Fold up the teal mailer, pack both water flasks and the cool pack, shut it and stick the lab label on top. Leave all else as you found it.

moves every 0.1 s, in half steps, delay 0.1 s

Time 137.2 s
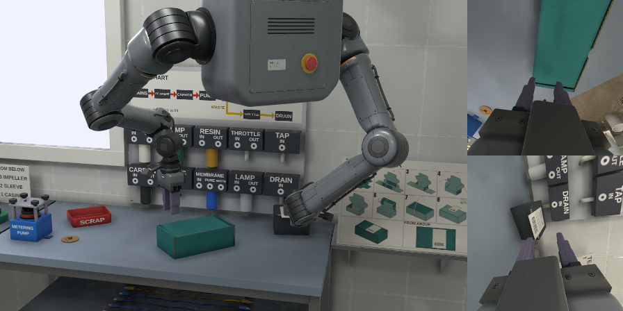C514 R555660712503525597500403525046e599590619 L451660704500600501552500414040e414569645

L481494500
hold
hold
hold
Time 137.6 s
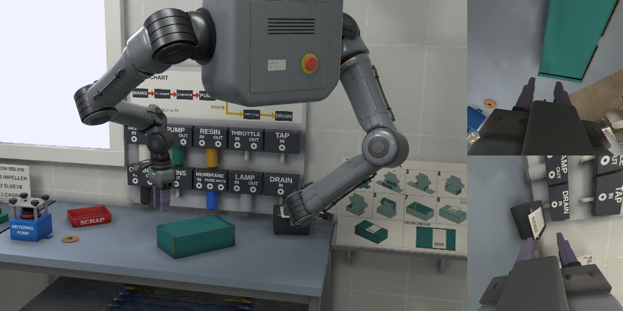C514 R555660712503525597500403525046e600590619 L448660704500600500551500414040e413567645

hold
hold
R499500502
hold
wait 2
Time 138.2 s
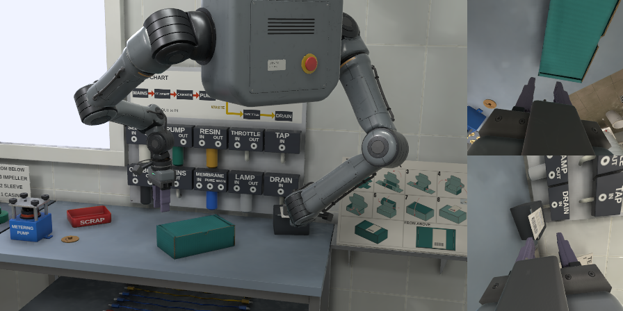C514 R555660712503525597500403525046e599590619 L448660704500600500552500414040e413567645

R500534526513500501480 L500500500500500500460
R500566552526500500500
R497560562524500499500
R499542554514500500500
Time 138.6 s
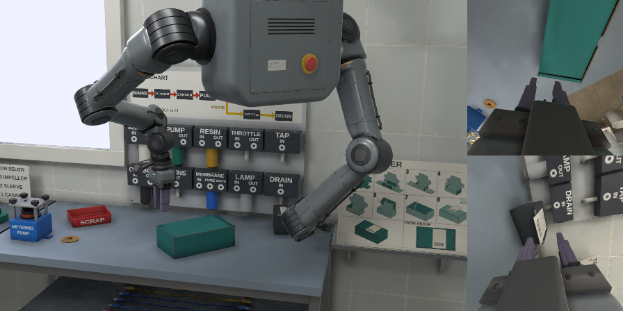C514 R555670721503511599500401511046e587598629 L448659705500600500552500414020e413567645

R504524545507500500500
R504510538
R501502522
hold
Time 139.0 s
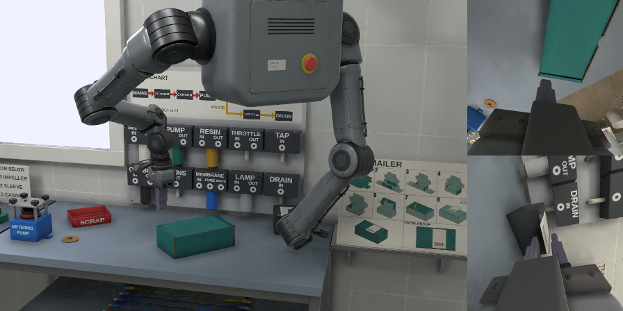C514 R556673729503508600500400508026e582602635 L448659705500600500551500414000e413567645

R500500500
hold
R502500501500500500474
hold
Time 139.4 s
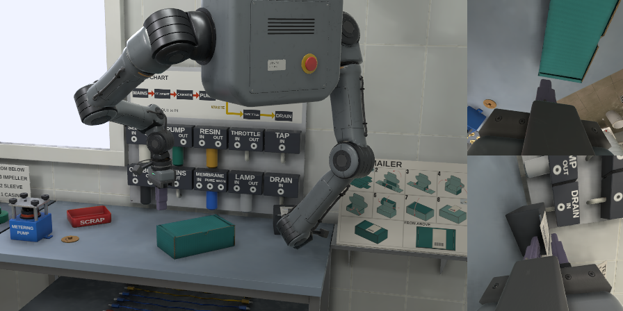C514 R556673729503508600500400508026e582602635 L448660704500600500552500414000e413567645

hold
hold
hold
hold
hold
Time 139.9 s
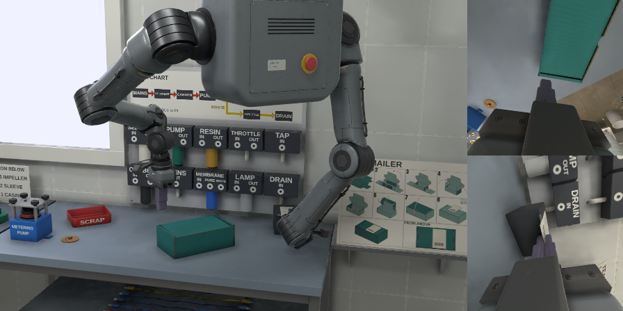C514 R556673729503507600500400507000e582602635 L448660704500600500552500414000e413567645

hold
R499502497
R499494483
R498480461
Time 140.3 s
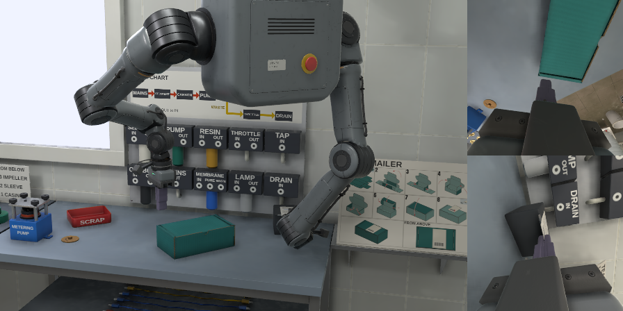C514 R556672729503507600500400507000e583601634 L448659705500600500552500414000e413567645

R497460434
R491442428500498500500
R459446441500486500500
R424464459500474500500
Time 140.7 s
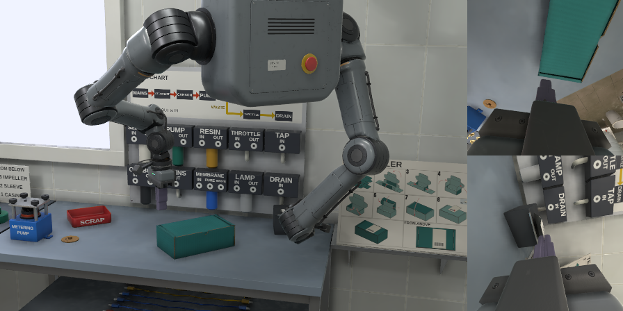C514 R552662714499509600500400509000e591595623 L449660704500600500551500414000e413567645

R399482481500466500500
R386496497503460499500
R382502503503458499500
R383504502500458500500
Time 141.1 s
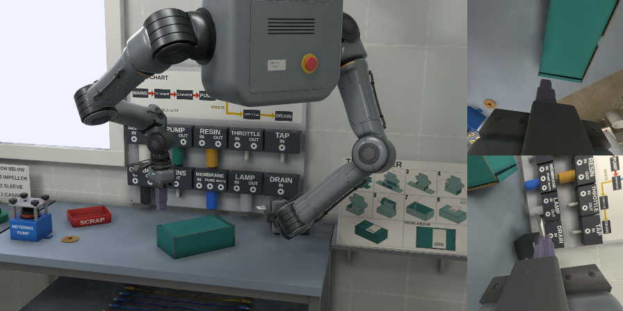C514 R528660712471508595498400507000e595597629 L448660705500600500552500414000e413567645

R384504496500462500500
R386506490500466500500
R390506476498478499500
R398504464498490499500
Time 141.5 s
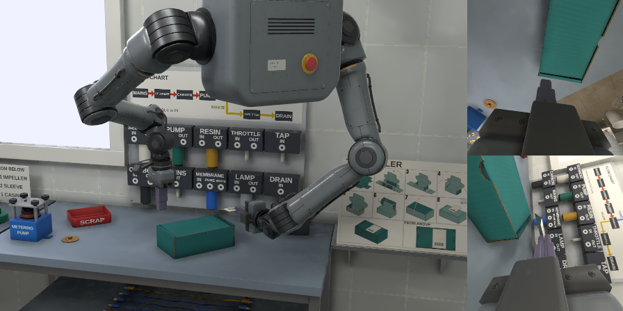C514 R504661709450508586496400507000e591601637 L449660705500600500552500414000e413567645

R398504455500496500500
R410504460
R445502475
hold
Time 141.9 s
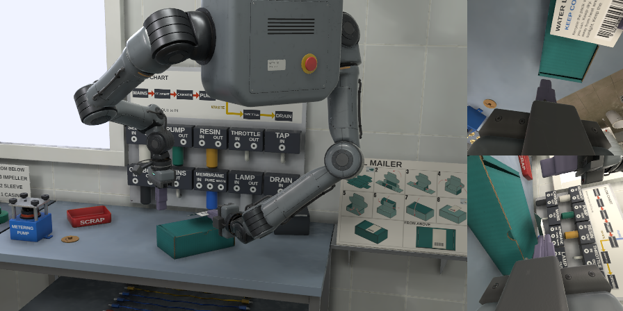C514 R485662701449508585496400506000e575602635 L448659704500600500552500414000e413567645

R503502499
hold
L505500503
R500506500498500499500 L536506522503500502500
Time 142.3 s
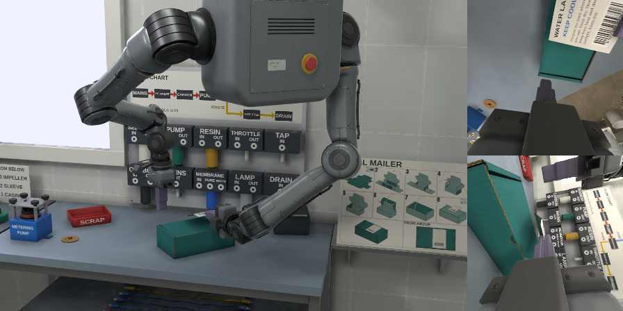C514 R485662701449508585495400507000e575602635 L449660705500600500552500414000e413567645

R502514501497500498500 L569510541508500505500
R502516504497500498500 L584512551510500506500
R501514503497500498500 L581512551510500506500
R499514502495500497500 L573520546508500505500
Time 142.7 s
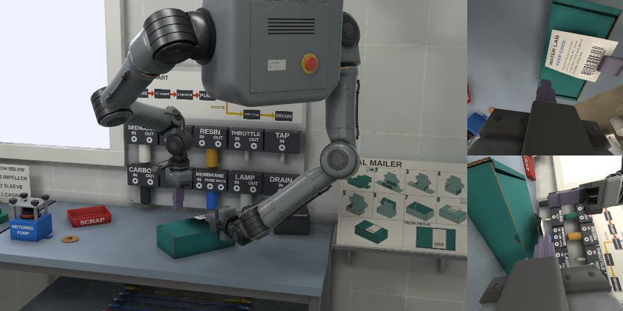C514 R485665701449511585494401509000e574602635 L465662715496600507551508415000e426570654

R500516500495500497500 L562530537507500504500
R500516500497500498500 L537538521505500503500
R500514500497500498500 L510544506
R498514499495498497500 L497542501
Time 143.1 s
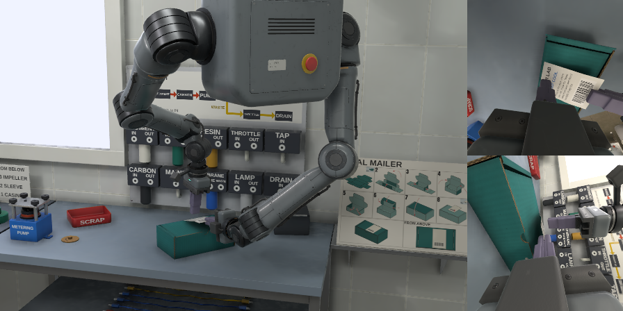C514 R485668701449514585492401512000e573602635 L473670720493599510551512415000e436573658

R500514500 L500532500
R502510501498500499500 L502518501
hold
hold
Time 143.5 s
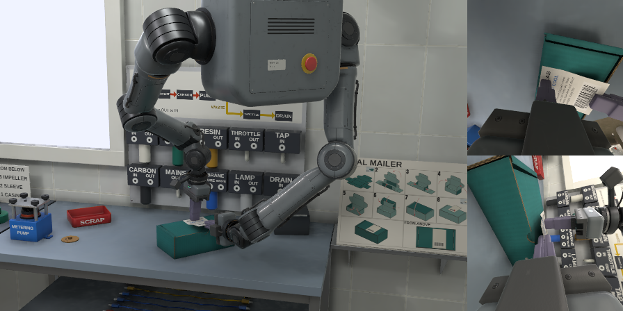C514 R485670701449517584491401514000e573602636 L473674720493599510551512415000e438574658

hold
R500498500500500500510 L500508500
R500496500500500500509
R500496500
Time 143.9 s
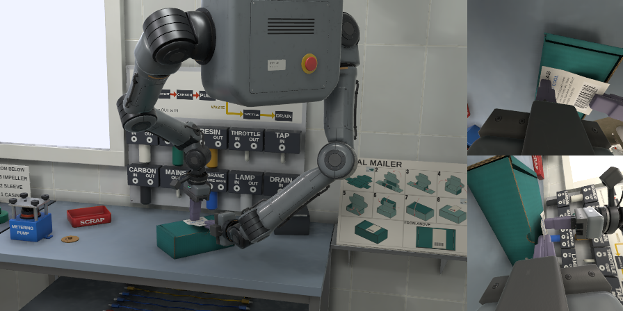C514 R485670701449517584491401514000e573602636 L473674720493599510551512415000e438574658

R500496500
R502496501
R503496495
R514496478
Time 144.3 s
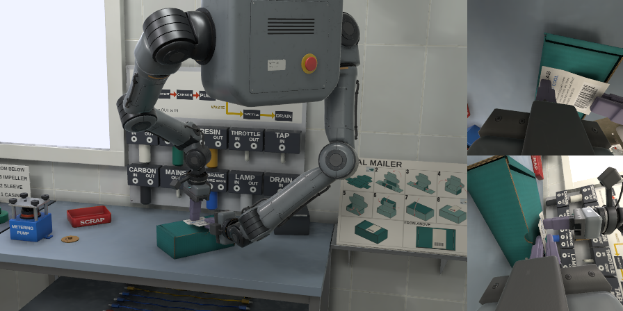C514 R485669701449517584491401514009e574602635 L473674720493599510551512415000e438574658

R528494459
R544488457497500498500
R556484467495500497500
R574480495490500494500
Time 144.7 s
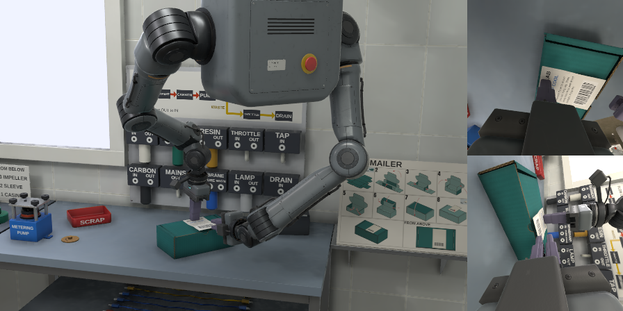C514 R494667693449519584490402517009e584600630 L473674720493599510551512415000e438574658

R586474521485500490500 L501506498
R592472534483500489500 L503492495
R592472534483500489500 L506476490
R590472533483500489500 L512476477
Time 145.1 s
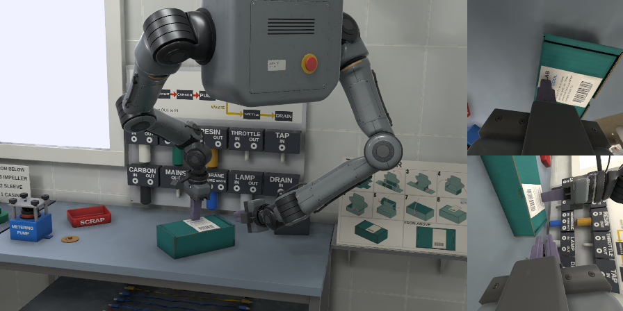C514 R514661698451534580482406529009e608593633 L474671719493599510551512415000e436574657

R583474533485500490500 L519490467
R551484520492502495500 L520506465
R516494505 L515516476
R497500501 L504522486
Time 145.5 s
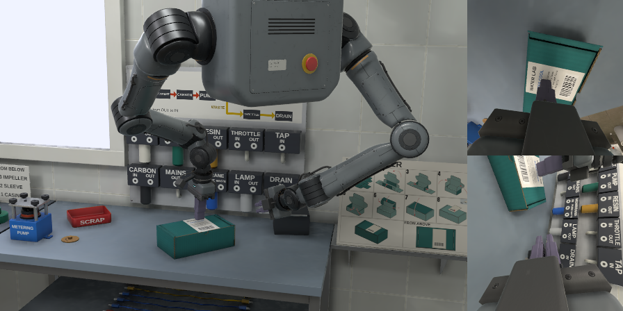C514 R525657703453542578478409536009e619587636 L478672712493599510551512415000e435576654

L502524497
L502516501
L502506501
L504490498e492494502
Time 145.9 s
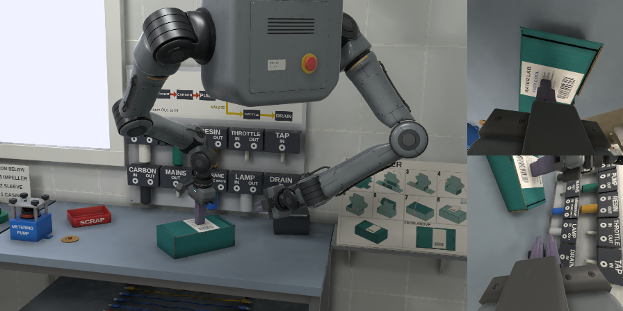C514 R525657703453542578478409535009e619587636 L478674712493599510551512415000e435577654

L508474491e486492500
L515476476e486500491
L521490463e491508485
L521506463
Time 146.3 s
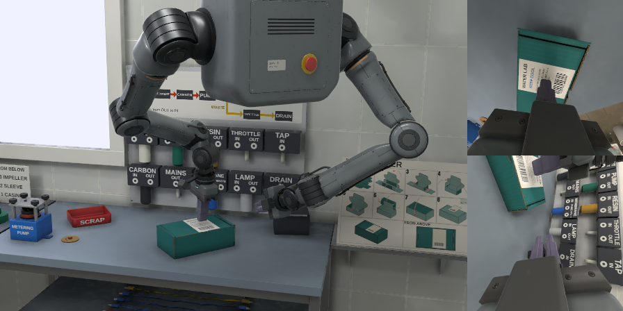C514 R525657703453542578478409535009e619588636 L481670707493599510551512415000e433577653

L515516476
L507524488
L502528497
L500518500
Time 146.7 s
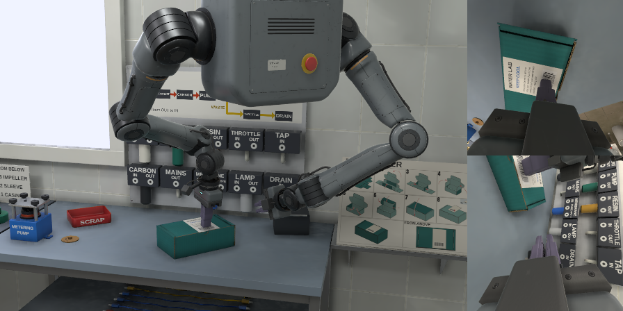C514 R525657703453542578478409535009e619587636 L483674704493599510551512415000e434579651

hold
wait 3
R503500499
hold
hold
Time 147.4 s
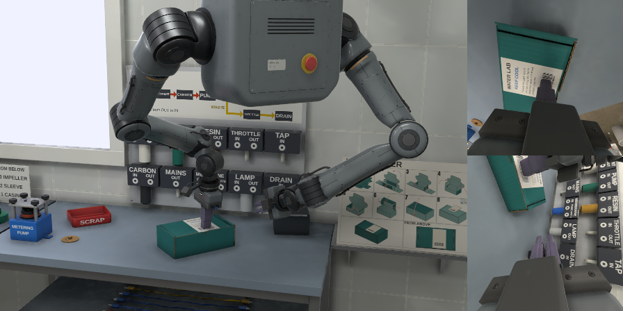C514 R525658703453542578478409535009e619587636 L483674704493599510551512415000e434579651

R502500501
hold
R502500501500500500540 L498504499503498499540
R502500501500500500540 L490474494503498499540
R500498500500500500540 L476442485503496502540
R498498499500500500540 L450440471510494504540
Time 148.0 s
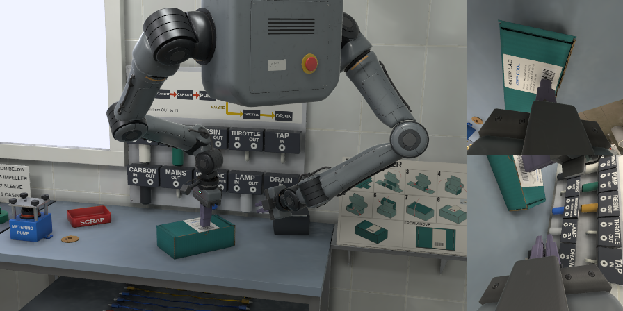C514 R525657703453542578478409535014e619587636 L481668702493599512552514416000e430578649

R498500499500500500540 L429460455513492506540
R499502497500500500532 L419474444515490507540e419484437
L422476448515488507538
L422474448516490505500
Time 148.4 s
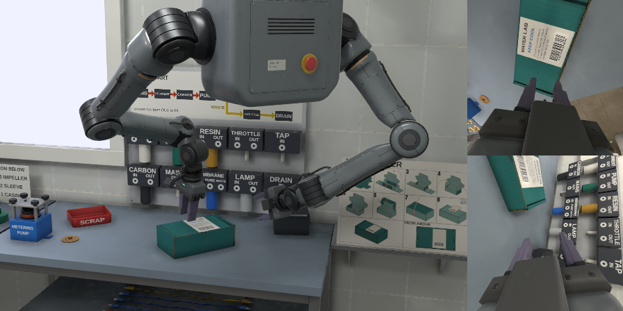C514 R525657703453541578478409535060e619587636 L465661691487597522557525422051e413575636

L423474446516490505500
R498500499 L421476445515490507500
L427478451513490506500e442458423
L454484471508494503500
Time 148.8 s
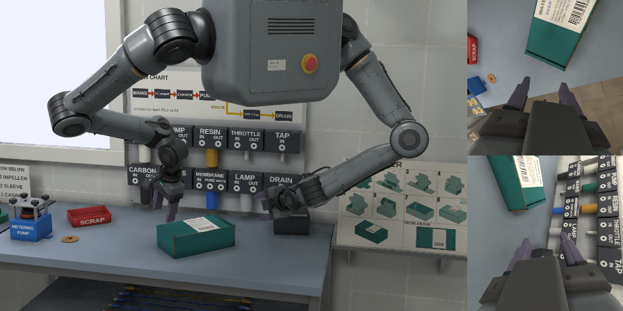C514 R525657703453542578478409535060e619587636 L448655680481593531562536430060e398568618

L485494490
hold
hold
hold
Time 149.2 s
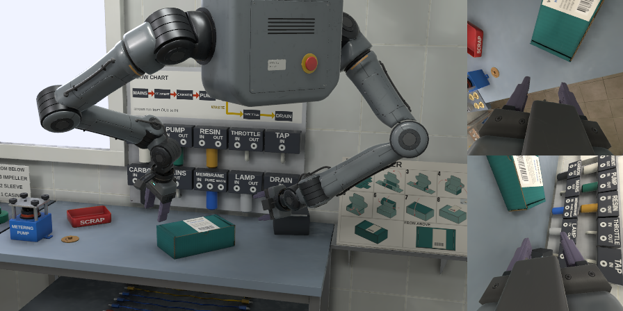C514 R525657703453541578478409535060e619587636 L446654679481593532562537431060e396566616

hold
hold
R498500499
hold
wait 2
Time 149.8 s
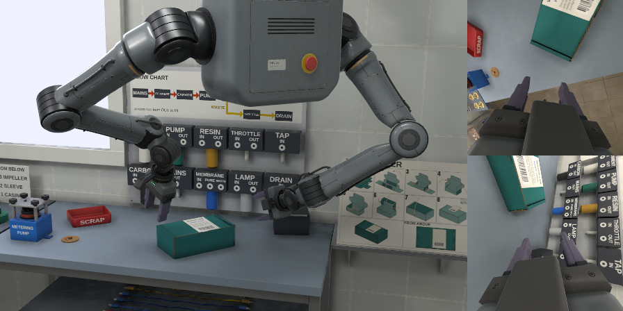C514 R525657703453541578478409535060e619587636 L446654679481593532562537431060e397566616

hold
hold
hold
hold
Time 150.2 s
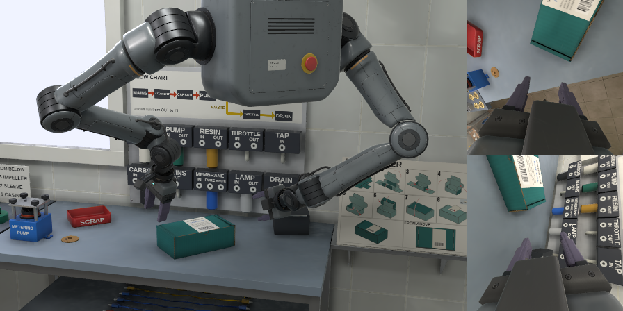C514 R525657703453541578478409535060e619587636 L446654679481593532562537431060e397566616

hold
hold
hold
hold
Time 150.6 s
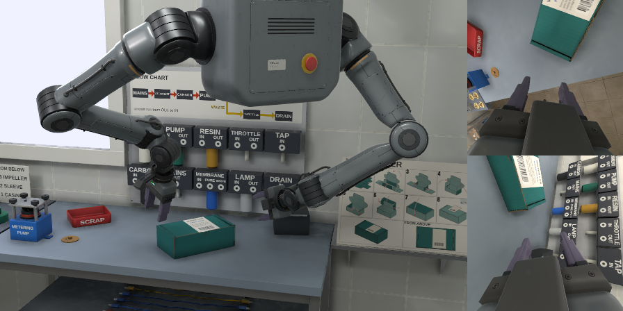C514 R525657703453541578478409535060e619587636 L446654679481593532562537431060e397566616

done
